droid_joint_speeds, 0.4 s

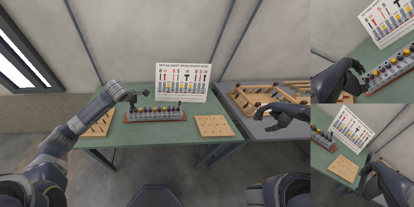R joints 101 71 -51 111 83 -95 1, 348 -443 258, 0 1 -100, 100 0 0, 36, tips 15 21 125, 24 72 126, 7 72 125, -10 40 66, -21 40 59. L joints 33 62 -65 104 32 -95 50, 534 124 174, 4 0 -100, -100 -3 -4, 32, tips 15 -23 124, 23 -70 125, 6 -71 125, -10 -40 66, -22 -39 59. Torso joints 613. Base. Head 0 46. Camera 114 -1 615, 70 0 -72, 0 -100 0

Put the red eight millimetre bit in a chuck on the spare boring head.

[0.00, 0.00, 0.00, 0.00, 0.00, 0.00, 0.00, 0.63, 0.000, 0.000, 0.000, 0.000, 0.000, 0.000, 0.000, 0.000, 0.000, 0.000, 0.000, 0.000, 0.000, 0.000, 0.000, 0.77, -0.17, 0.03, 0.15, 0.28, 0.21, -0.63, 0.67, 0.000, 0.000, 0.000, 0.000, 0.000, 0.000, 0.000, 0.000, 0.000, 0.000, 0.000, 0.000, 0.000, 0.000, 0.000, 0.001, 0.000, 0.000, 0.000, 0.00, 0.00]
